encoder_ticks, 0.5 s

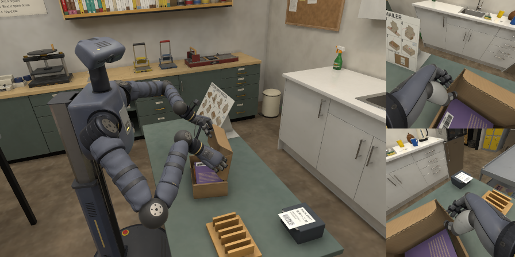R joints 38 41 -50 130 18 -91 122, 519 -130 1009, 39 53 -75, 69 -71 -15, 17, tips 15 30 124, 22 62 127, 4 60 125, -12 59 122, -28 59 110. L joints 71 47 -87 128 27 -83 146, 521 114 1007, 38 -53 -76, -69 -70 15, 17, tips 15 -32 124, 20 -67 126, 3 -61 125, -12 -58 122, -27 -59 109. Torso joints 747. Base. Camera 347 -1027 1664, 6 88 -47, 99 -10 -6
2486,2516,1482,3521,2257,1008,3439,17,15,30,124,22,62,127,4,60,125,-12,59,122,-28,59,110,2855,2584,1058,3506,2358,1105,3708,17,15,-32,124,20,-67,126,3,-61,125,-12,-58,122,-27,-59,109,747,0,0,2048

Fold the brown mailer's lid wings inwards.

2497,2462,1456,3521,2226,961,3450,38,15,22,124,20,78,122,4,74,125,-12,72,122,-27,74,109,2862,2532,1049,3504,2354,1066,3734,33,15,-23,125,22,-75,124,4,-71,125,-12,-71,122,-28,-73,109,747,0,0,2048
